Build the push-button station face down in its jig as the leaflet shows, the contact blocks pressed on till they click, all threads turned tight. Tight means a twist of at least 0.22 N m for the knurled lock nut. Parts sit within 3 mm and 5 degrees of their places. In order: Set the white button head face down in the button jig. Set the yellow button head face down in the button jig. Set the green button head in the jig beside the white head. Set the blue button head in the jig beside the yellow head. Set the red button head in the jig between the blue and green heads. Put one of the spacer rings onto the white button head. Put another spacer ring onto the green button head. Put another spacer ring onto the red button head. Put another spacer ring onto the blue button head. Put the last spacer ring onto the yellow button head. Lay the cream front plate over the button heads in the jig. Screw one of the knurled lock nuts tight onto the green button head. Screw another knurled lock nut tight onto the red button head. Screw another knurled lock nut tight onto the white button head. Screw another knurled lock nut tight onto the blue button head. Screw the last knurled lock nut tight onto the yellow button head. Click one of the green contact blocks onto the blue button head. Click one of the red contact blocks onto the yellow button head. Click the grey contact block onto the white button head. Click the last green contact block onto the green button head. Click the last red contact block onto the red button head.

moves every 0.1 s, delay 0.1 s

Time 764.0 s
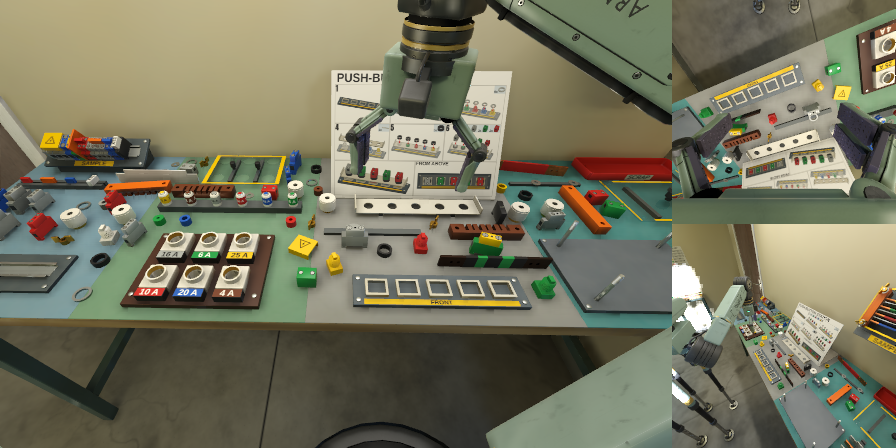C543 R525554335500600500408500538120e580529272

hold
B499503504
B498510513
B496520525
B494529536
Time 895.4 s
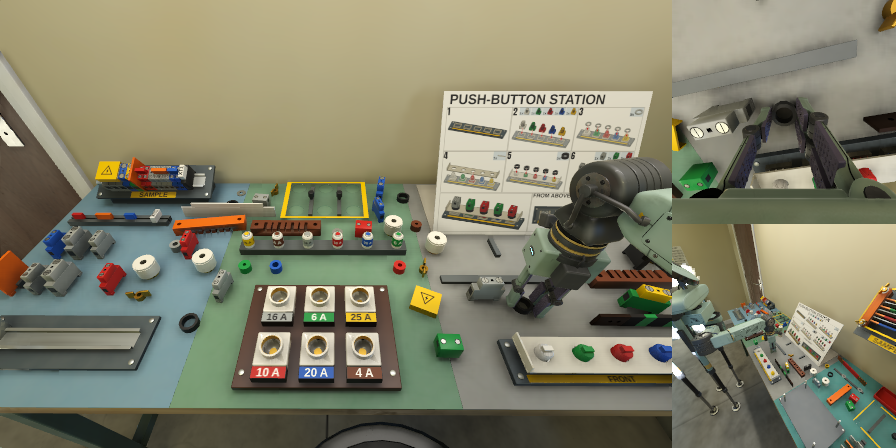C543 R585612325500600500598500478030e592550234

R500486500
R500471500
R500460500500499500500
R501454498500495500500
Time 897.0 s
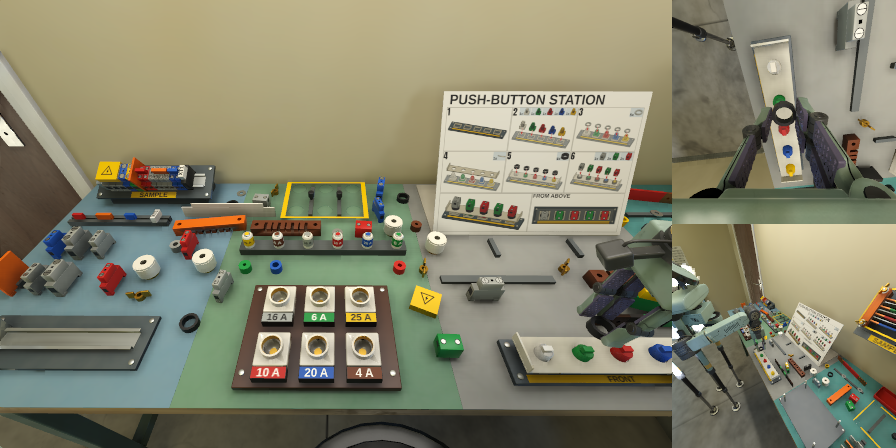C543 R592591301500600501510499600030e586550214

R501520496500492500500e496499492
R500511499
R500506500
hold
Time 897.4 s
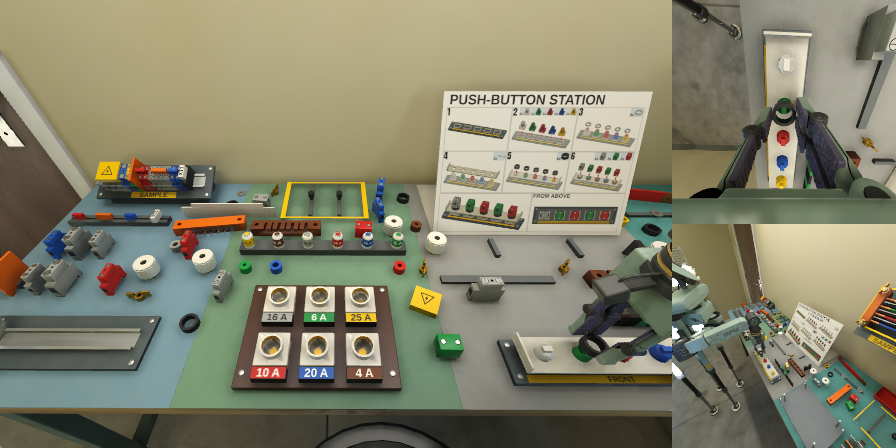C543 R593598300500600500498500600030e584551210

hold
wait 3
R500503500
R500506500
R500509500
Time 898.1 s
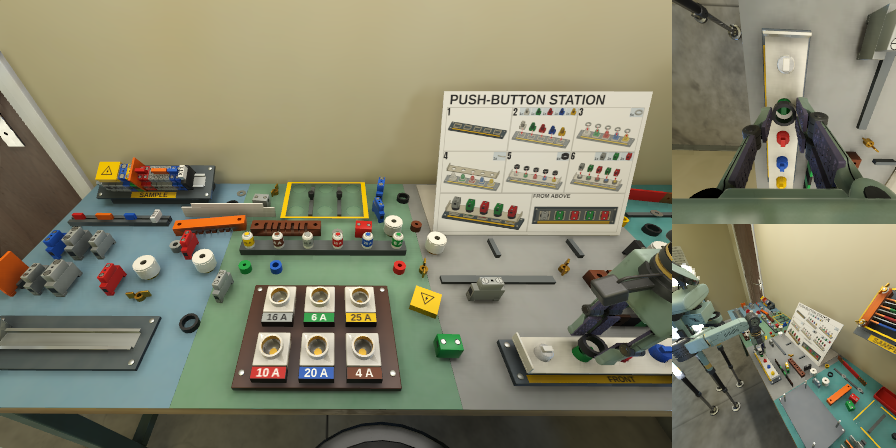C543 R593598300500600501498499600030e585551210

R500509500
R500508500
R500507501
hold
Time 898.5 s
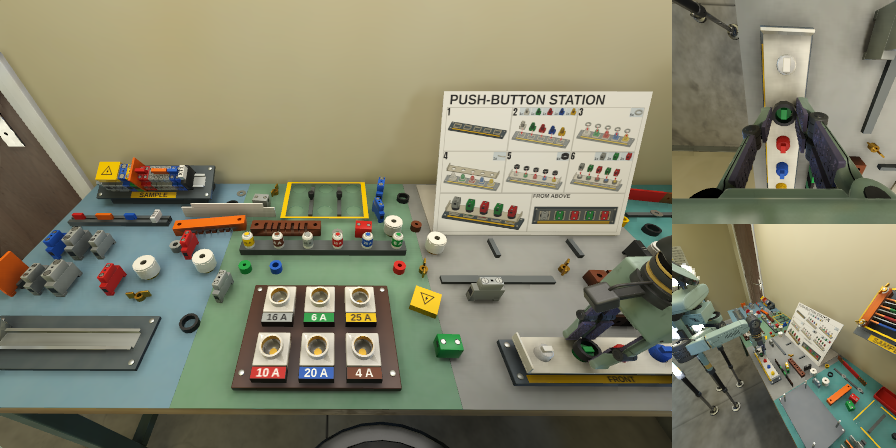C543 R593602300500600500498500600030e585553210

R500502500
R500501500
hold
R500501500500500500500
R500501500500515500500
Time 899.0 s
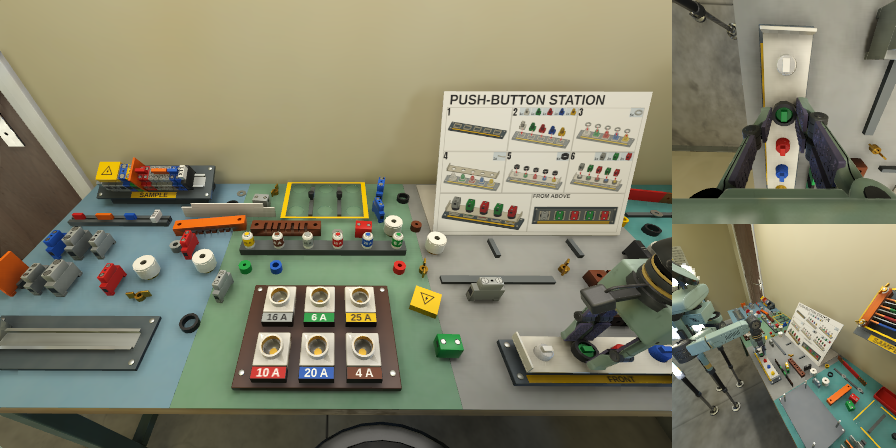C543 R593603300500600500498500600030e585554210

R500501500500539500500
R500501500500556500500
R500501501499562500500
R500501501499562500500e496488500
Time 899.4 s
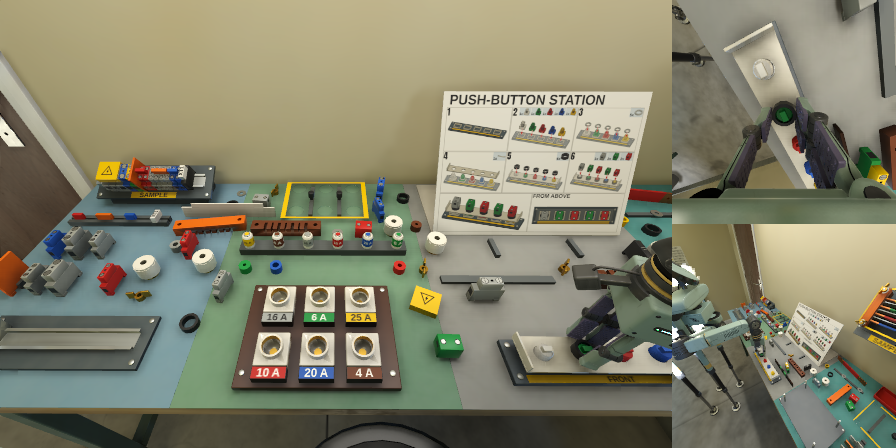C543 R593603300500600500551500586030e584549210

R500500500500563500500e497493500
R500501500500563500500e501503499
R500500500500563500500e500500501
R501500501500562500500e501503501
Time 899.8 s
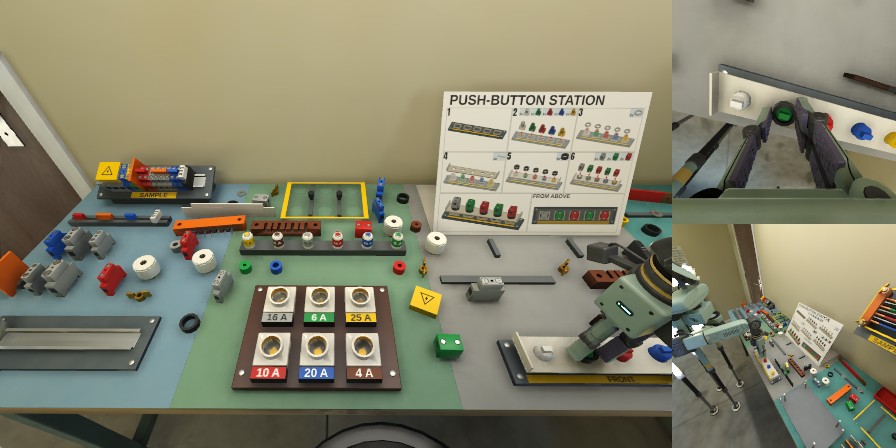C543 R593603300500600500599500515030e582546210

R501501501500563500500e499497501
R501501501500563500500e501502500
R501501500500563500500e499498500
R501501500500562500500e502505501
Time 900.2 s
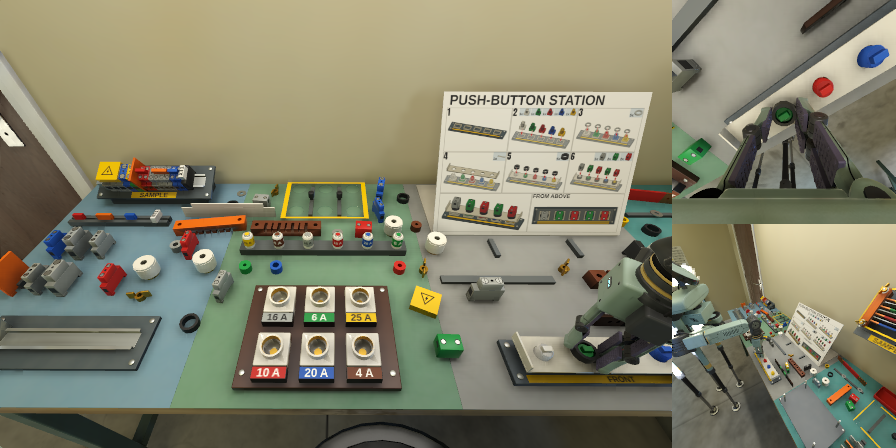C543 R593603300500600500581500442030e582545210

R501501500500562500500e499498500
R501501500500562500500e501502500
R501501500500562500500e499498500
R501501500499562500500e502503501
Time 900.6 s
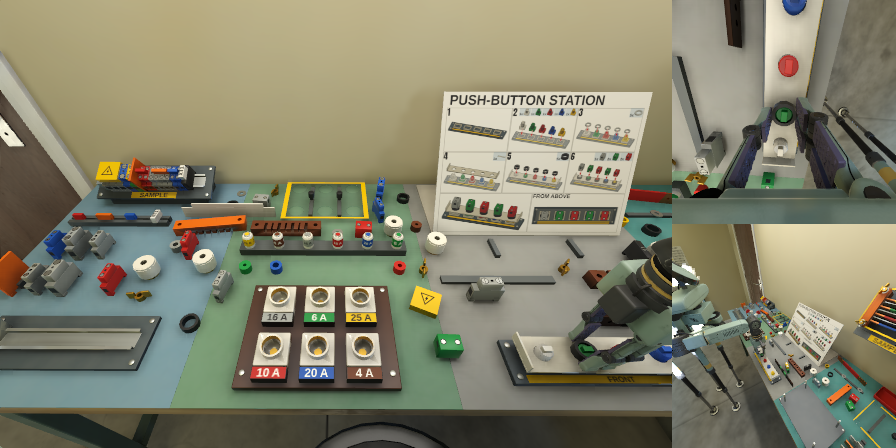C543 R593604300500600500496500400030e582546210

R501501500499562500500e499497501
R500501500500564500500e500501500
R500501500500563500500e498497499
R500501500500547500500
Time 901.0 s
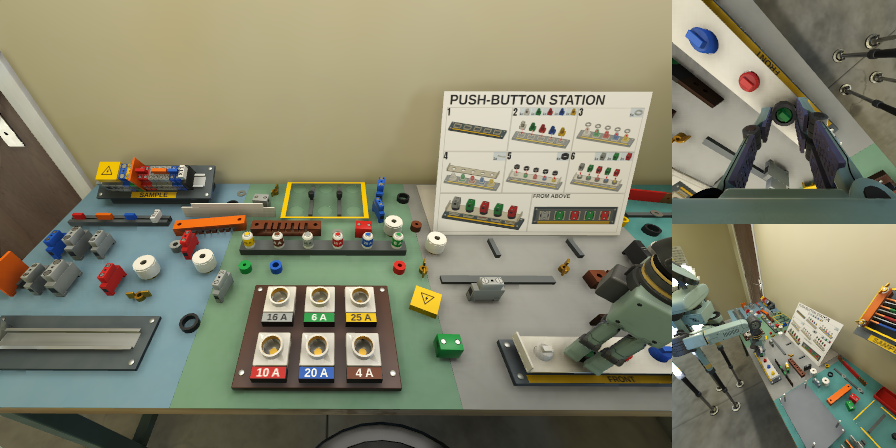C543 R593603300500600500428500431030e582545210

R501500500500523500500
hold
R501500500500501500500
hold
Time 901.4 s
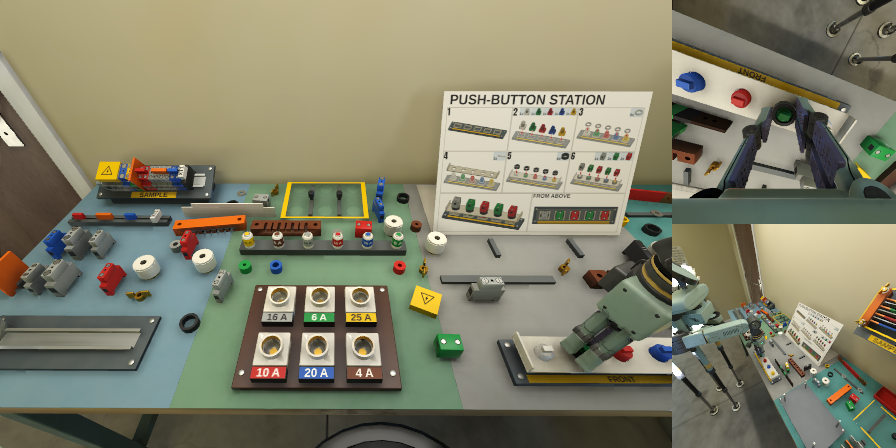C543 R593603300500600500406500467030e581543210

hold
R500501501500475500510
R500501501501451500505e509522500
R500500501501438500500
R500500500501438499500
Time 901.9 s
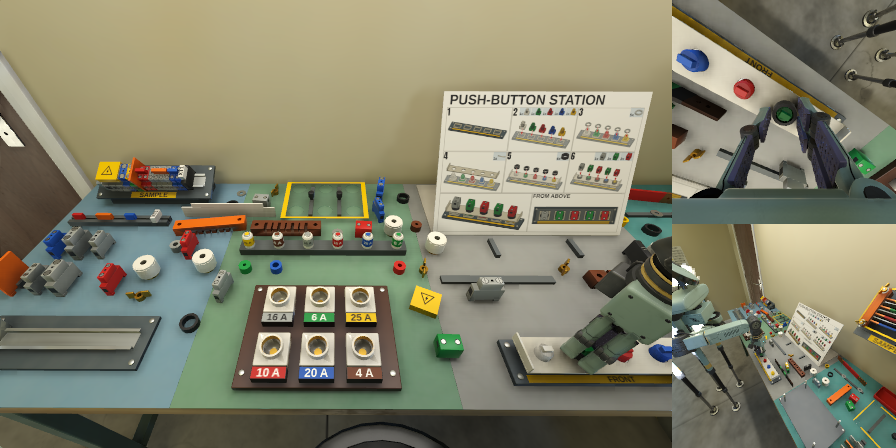C543 R593604300499600500421500439036e583547210

R500500500500438499500
R499500500500437500500
R500500500500438500500e503509502
R500500500500437500500e502506501
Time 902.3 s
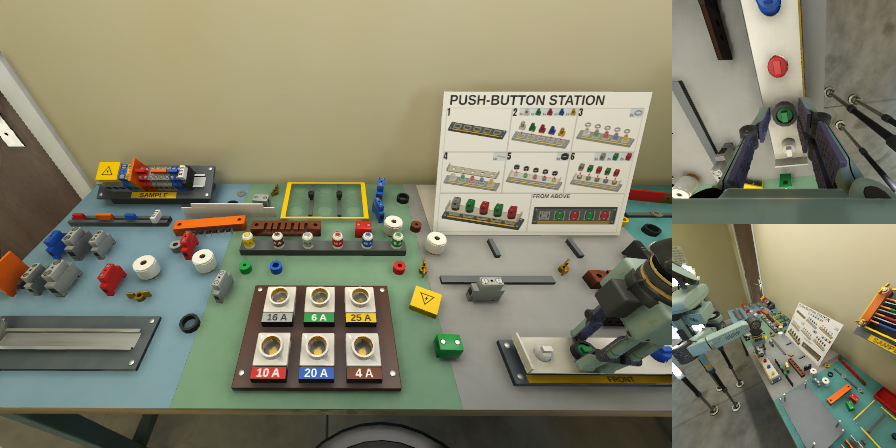C543 R593604300500600500497500400035e586556211

R500500500500438500500e500499500
R500500500501438500500e499498499
R500500500501437500500e500502499
R500500500500438500500e499497499
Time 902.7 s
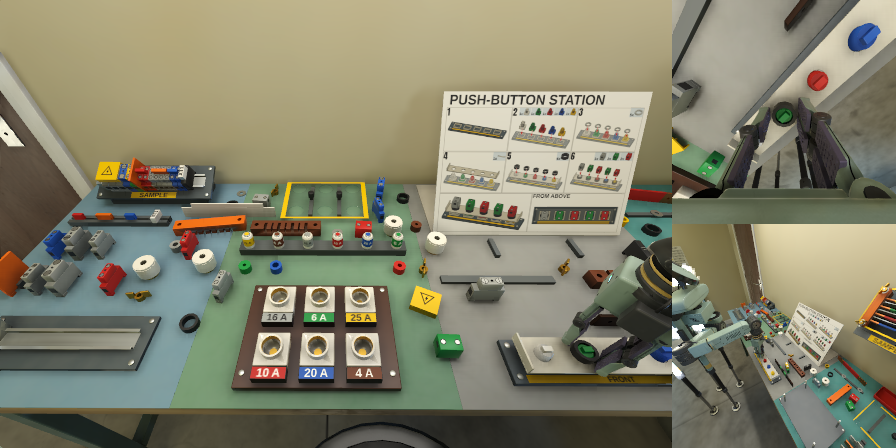C543 R593604300500600500576500435035e586557211

R500501500500438500500
R500500500500438500500e500499500
R500500500501437500500e500501500
R500500499500436500500e500500499
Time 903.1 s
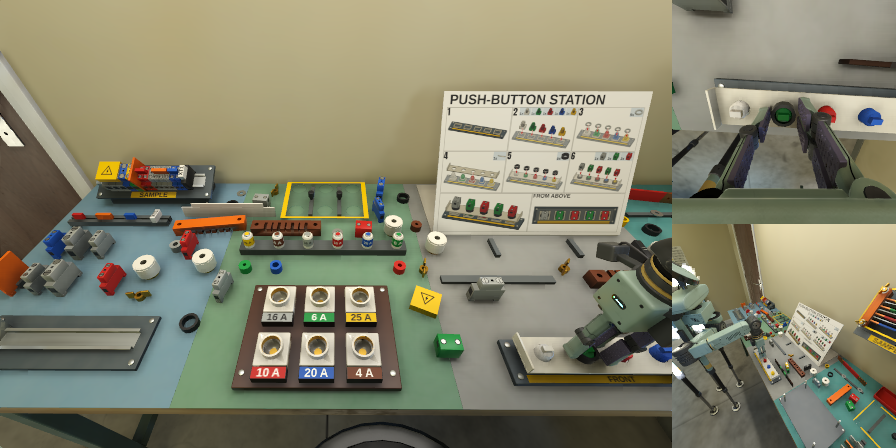C543 R593604300500600500599500515035e587557211

R500500500500438500500e499497499
R500500500500438500500
R500500500501437500500e499499499
R500500500501436500500e500502499
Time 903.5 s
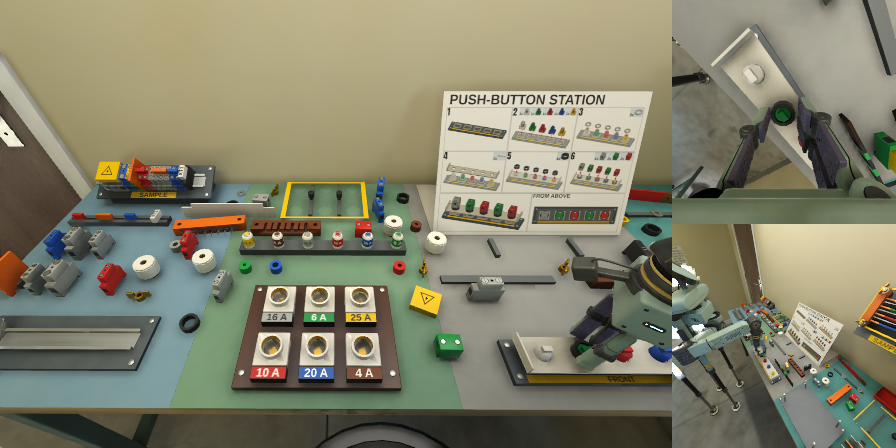C543 R593604300500600500551500586035e586557211

R500500500500437500500e500498501
R500500500500438500500e500499500
R500500500500438500500
R500500500500442500500
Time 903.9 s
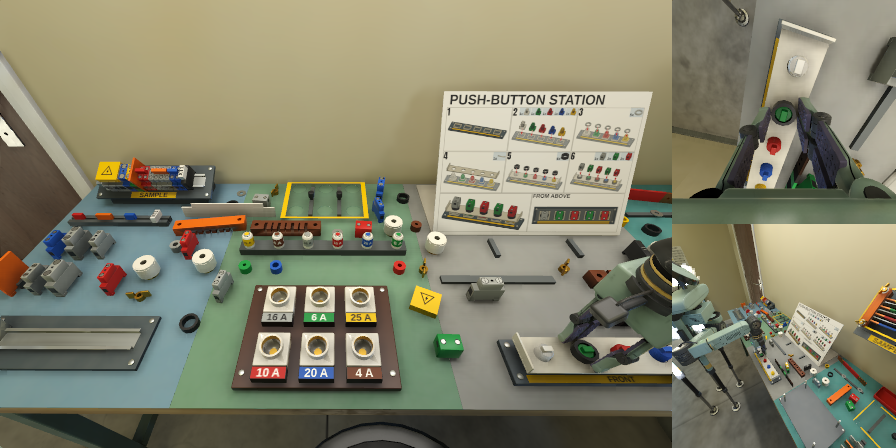C543 R593604300500600500464500593035e586557211

R500500500500460500500e503510502
R500500500500481500488
R500500500500496500500e498494498
R500500500500507500500e495484497
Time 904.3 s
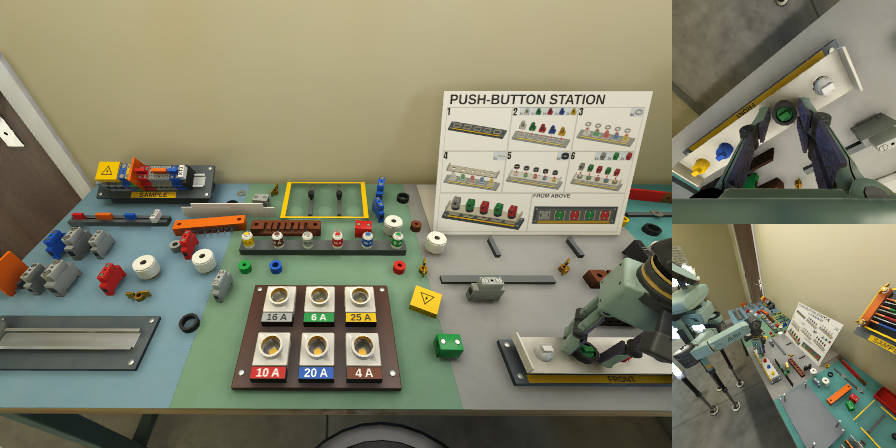C543 R593603300500600500419500558035e587560211

R500500500500529500500e492474496
R500500500500549500500
R500500500500560500500e494483498
R500500500500563500500
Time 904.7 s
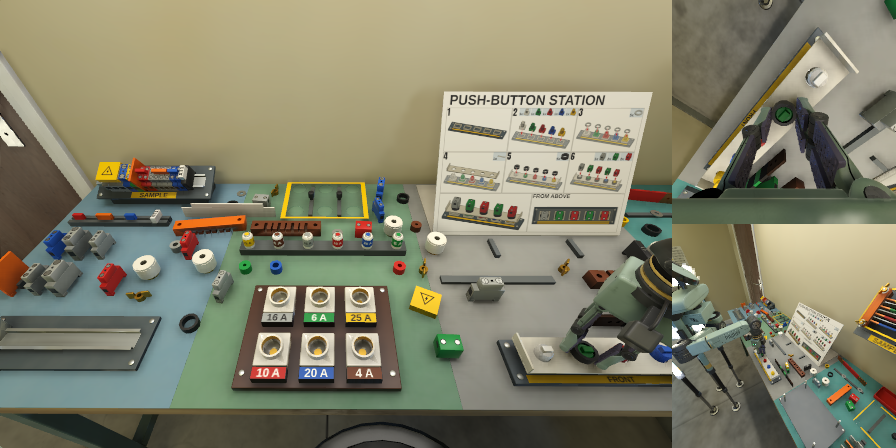C543 R593604300500600500444500583030e585553210

R500500500499562500490
R500499500499563500500e493482500
R500499500500564500500e497494499
R500500500500563500500e500502499
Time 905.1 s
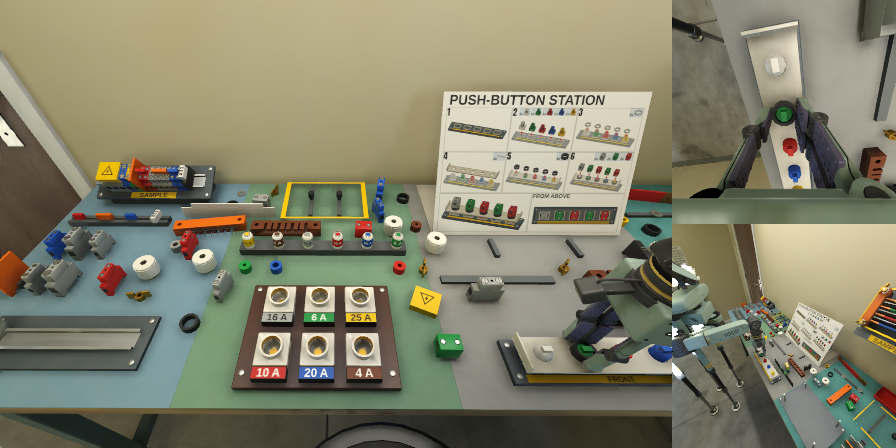C543 R593604300500600500528500596030e582546210

R500500500500563500500e501503500
R500500501500563500500e501501501
R500500501500563500500e500500499
R500500501500563500500e500500500
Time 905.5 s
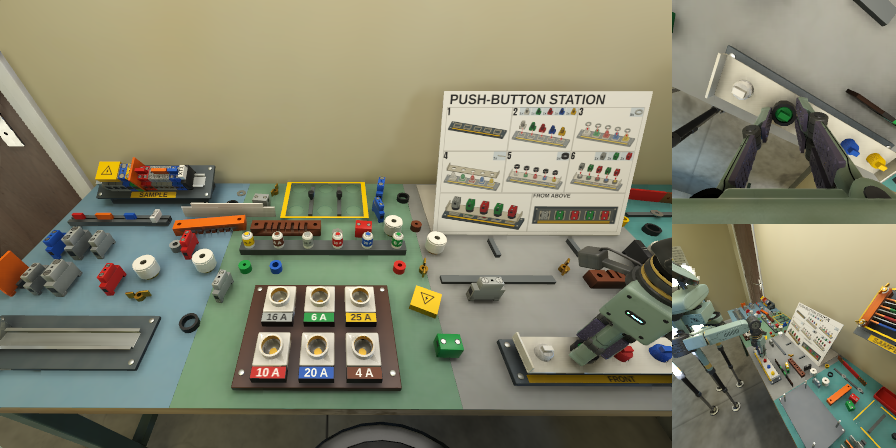C543 R593604300500600500592500539030e582546210

R500500501500563500500e500501500
R500500501500563500500e501502500
R500500501500562500500e500500500
R501500501500563500500e500500500
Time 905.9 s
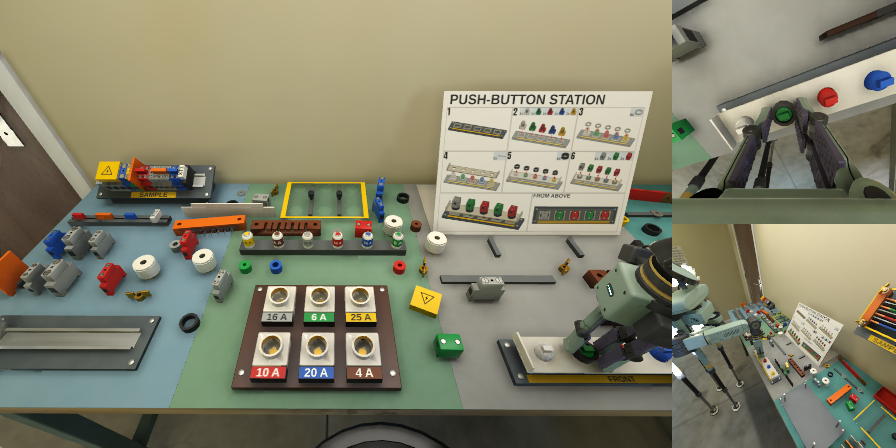C543 R593604300500600500593500464030e582546210

R501500501500564500500e500500500
R501500501500562500500e500500499
R501500501500563500500e500500500
R501500501500563499500e500500500
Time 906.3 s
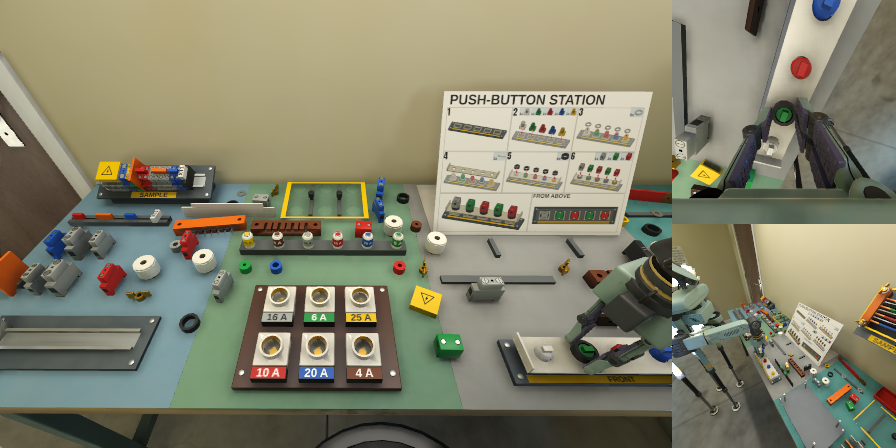C543 R593604300500600500532500405030e582546210

R501500501500563499500e500501500
R501500500500563499500e500501499
R501500500500562500500
R501500500500558500500
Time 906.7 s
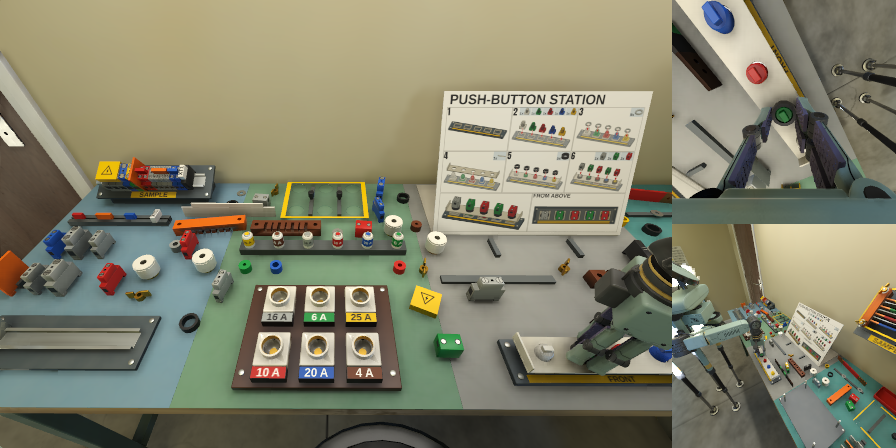C543 R593604300500600500437500422030e583546210

R501499500500540500500e494486500
hold
hold
hold
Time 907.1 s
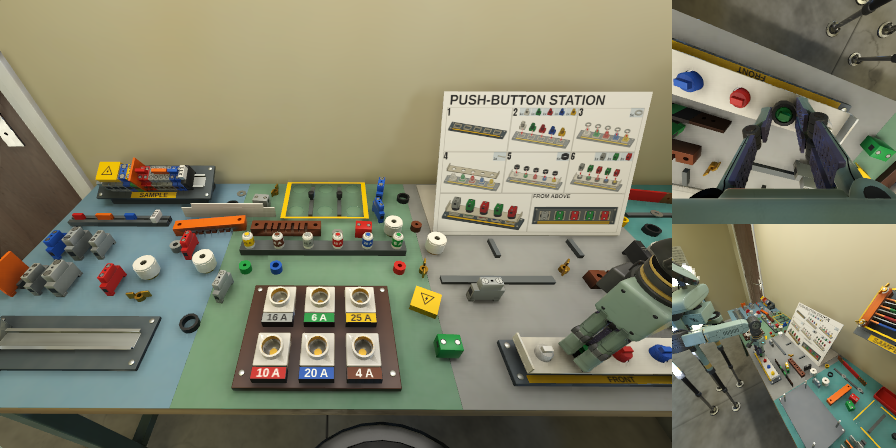C543 R593604300499600500406499467030e581542210

R501500500500476499510
R501500500500452499505
R500500500500439500500
R499500500501438500500
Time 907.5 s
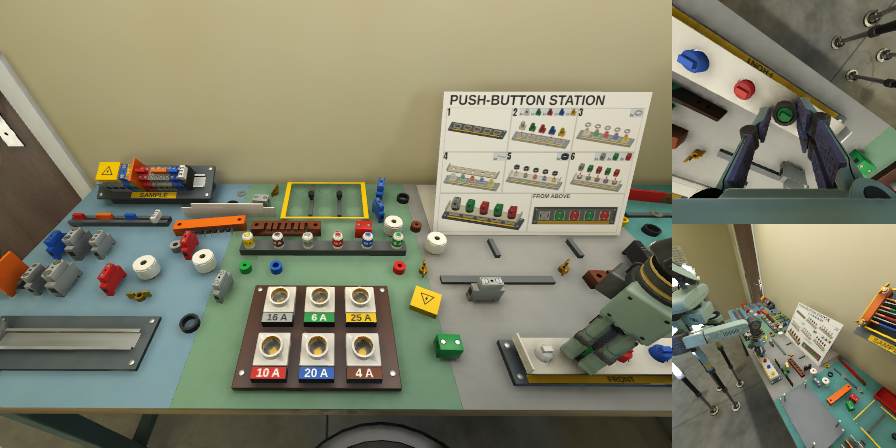C543 R593604300500600500421500439037e582545210

R499500500501437500500
R500501500500438500500e509525503
R500501501500437500500
R500501500500438500500e503509501
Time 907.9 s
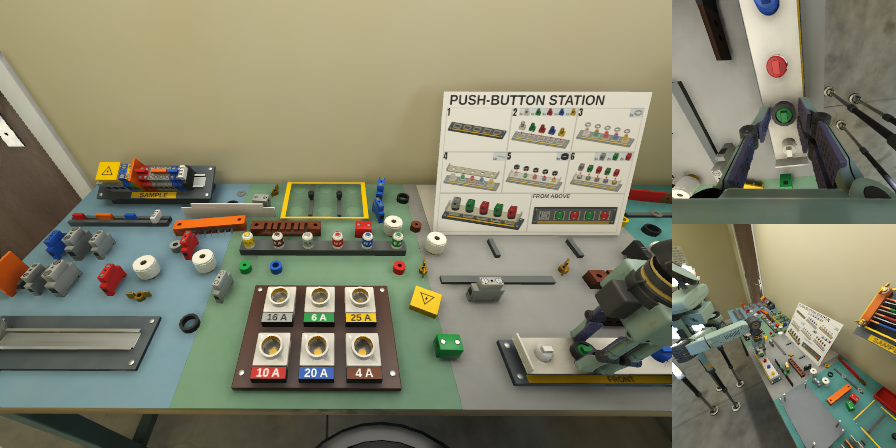C543 R593604300500600500496500400035e585554210

R500500500500439500500e500499500
R500499500500438499500e500500500
R500500500501438500500e499499499
R499500500501437500500
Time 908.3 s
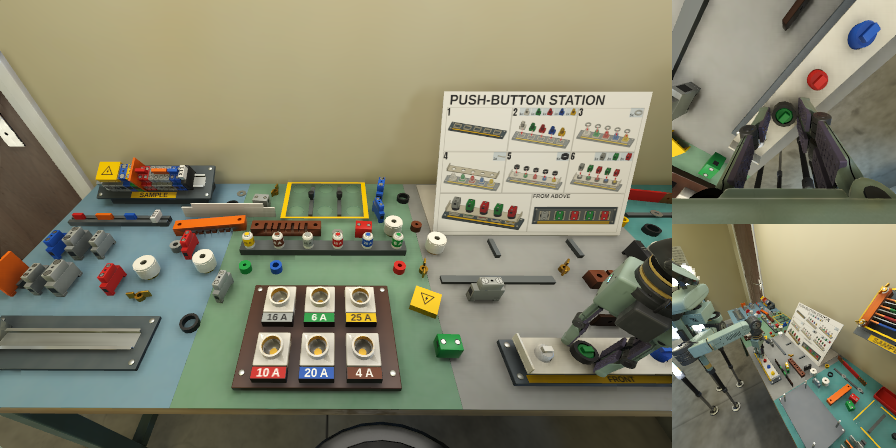C543 R593604300500600500574500433035e587557211

R500500499500438500500e500499500
R500500500500438500500e500499500
R500500500500438500500e499496499
R500500500501439500500e499498499
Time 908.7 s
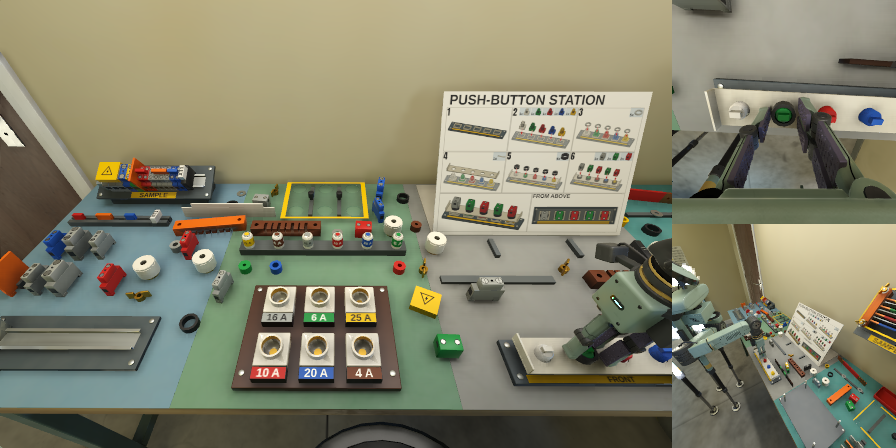C543 R593604300500600500599500515035e586557211

R500500500500438500500
R500500500500437500500e500500500
R500500500500438500500e500500500
R500500499500438500500e498495498
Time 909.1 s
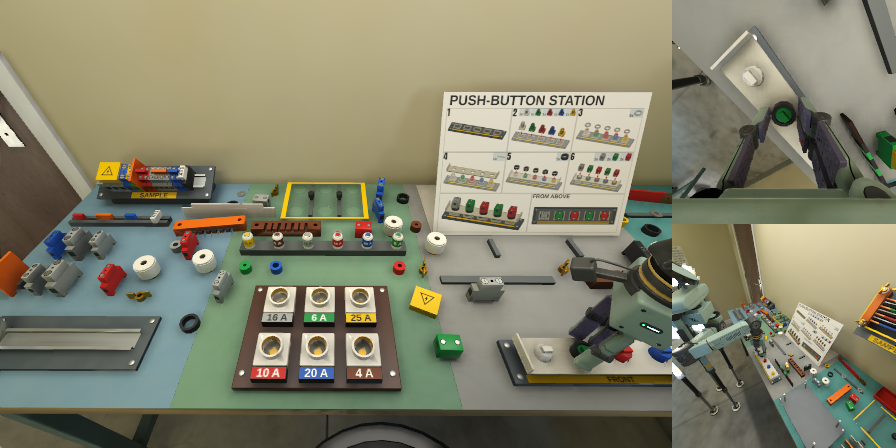C543 R593604300500600500552500585035e587558211

R500500500501438500500e499499498
R501500500501437500500
R500499500500437500500e500499500
R500500500500442500500
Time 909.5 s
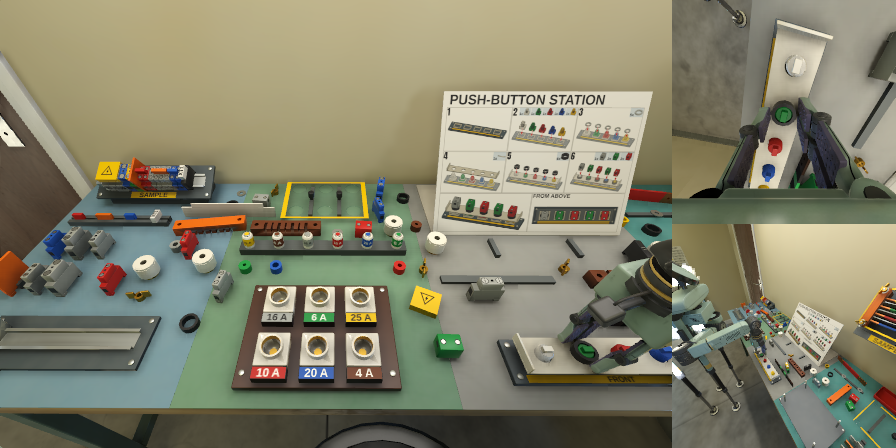C543 R593604300500600500478500598035e586558210

R500500500500460500500e501502501
R500501501500480500488
R500500500500496500500
R500500500500508500500
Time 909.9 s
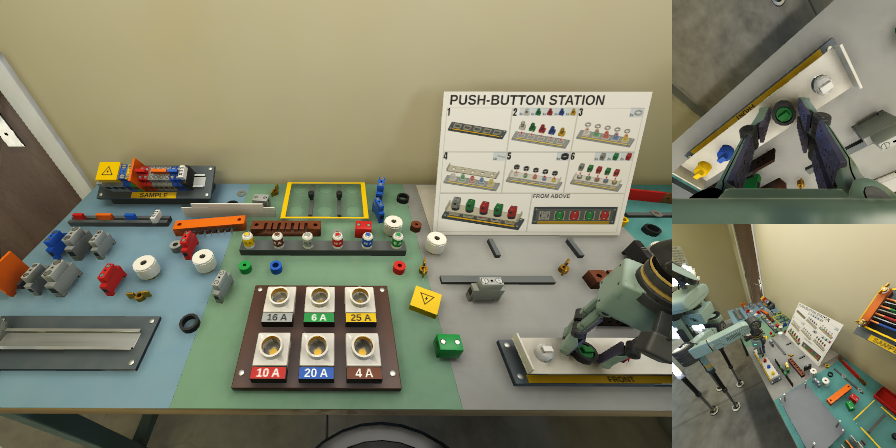C543 R593604300500600500420500561035e587558211

R500500500500529500500
R500500500499549500500
R500500500500560500500
R500500500500562500490e491476497
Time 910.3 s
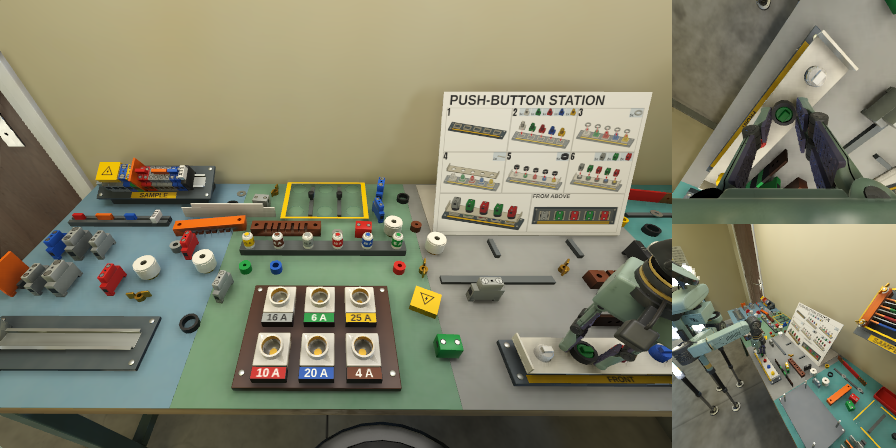C543 R593604300500600500438500578030e586555210

R500500500500562500500
R500500500499563500500e493480500
R500500500499562500500e498493501
R500500500500563500500e499498500
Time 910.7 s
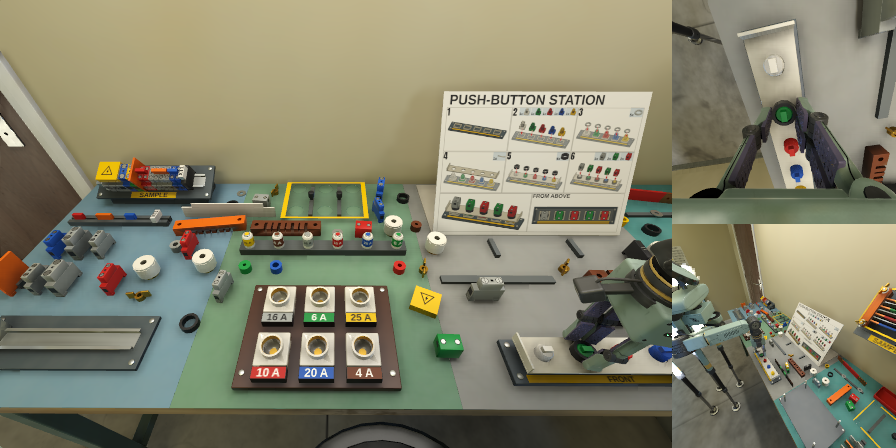C543 R593604300500600500531500595030e583546210

R500500501500563500500e501502500
R500500501500561500500e500500500
R500500501500561500500e501502500
R500500501500562500500e500501499
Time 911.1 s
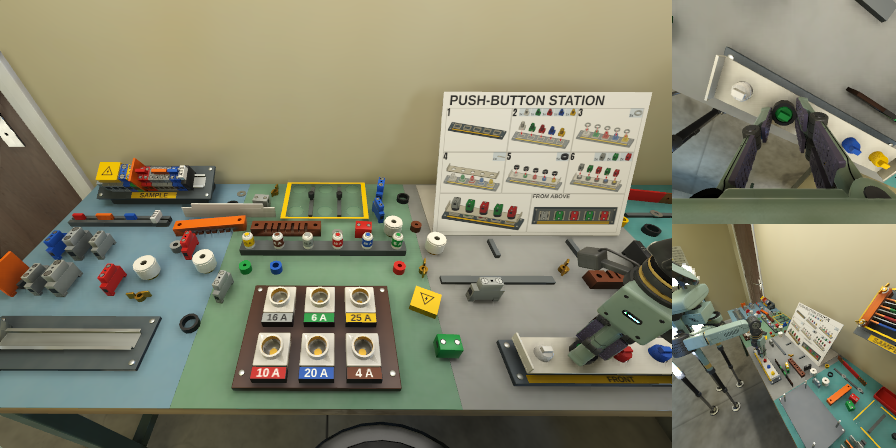C543 R593604300500600500588500547030e583546210

R500500501500563500500e501502500
R500500501500562500500
R500500501500563500500e500500499
R501500501500562500500e499499499
